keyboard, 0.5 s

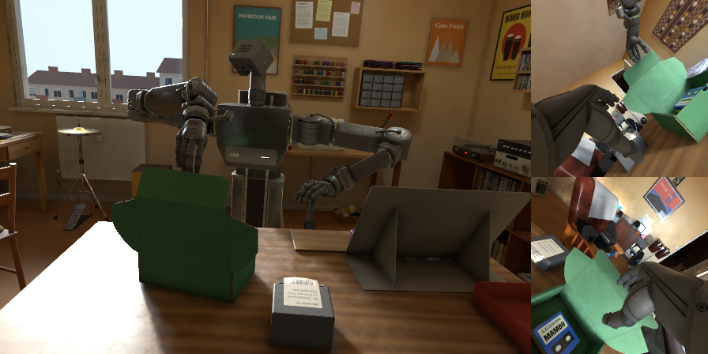R -149 199 818, -1 99 -14, 5 -14 -99, 55, tips 12 7 104, 18 72 105, 4 77 104, -11 72 102, -23 75 92. L 122 322 930, -45 67 -59, 40 74 53, 81, tips 13 11 103, 17 -89 104, 3 -90 105, -11 -90 102, -24 -88 86. Base. Camera 494, 1 25 97, 100 -6 0

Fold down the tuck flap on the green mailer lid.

R> d1 s1 middle -1 -3 1 L> x1
